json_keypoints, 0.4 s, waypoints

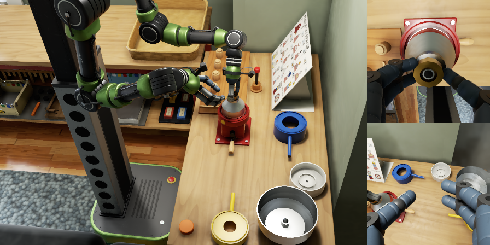R 472 -189 1212, 74 20 -64, 26 -96 0, 34, tips 0 -26 145, 12 25 147, -12 25 147. L 502 82 967, 0 2 -100, -10 -99 -2, 31, tips 0 26 145, 12 -23 146, -12 -23 147. Base. Camera 614 -1252 2190, -17 68 -72, 98 16 -9
{"right": {"points": [383.4, -213.5, 1289.5, 464.9, -163.2, 1212.4, 479.0, -215.2, 1212.3], "thumb": [0.0, -26.1, 145.2], "index": [11.5, 24.9, 146.6], "middle": [-11.5, 24.9, 146.8]}, "left": {"points": [501.5, 79.6, 1087.4, 499.2, 56.8, 966.8, 504.5, 108.0, 968.0], "thumb": [0.0, 25.9, 144.7], "index": [11.5, -22.7, 146.1], "middle": [-11.5, -22.8, 146.5]}, "base": [0.0, 0.0, 0.000]}

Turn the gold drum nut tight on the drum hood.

{"right": {"points": [383.0, -213.5, 1289.7, 464.5, -163.0, 1212.6, 478.8, -215.5, 1212.5], "thumb": [0.0, -26.4, 145.3], "index": [11.5, 24.7, 146.7], "middle": [-11.5, 24.8, 146.9]}, "left": {"points": [499.9, 79.9, 1088.6, 485.7, 59.6, 968.2, 516.4, 103.3, 969.1], "thumb": [0.0, 27.4, 144.8], "index": [11.5, -24.5, 146.1], "middle": [-11.5, -24.4, 146.5]}, "base": [0.0, 0.1, 0.000]}
